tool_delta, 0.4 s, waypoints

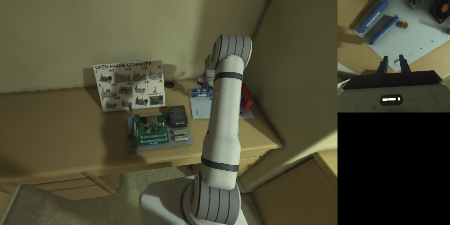R 231 668 708, 0 100 -1, 84 0 -54, 31. Camera 778, 0 77 64, 100 0 0

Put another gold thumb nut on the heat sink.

R578544547499500463500
